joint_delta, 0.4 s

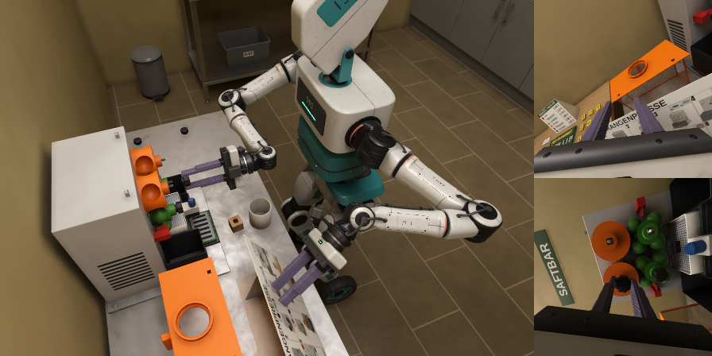R joints 70 3 -93 101 -21 -98 22, 572 66 352, 100 1 0, 0 38 -92, 33. L joints 100 116 -94 138 47 -51 -164, 435 494 349, 84 23 -50, -6 -86 -50, 52. Torso joints 362. Base. Camera 598 834 1190, -23 -62 -75, -94 34 0

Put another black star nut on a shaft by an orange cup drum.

R510474517469513512487467 L500501500500501501499500 B500500500
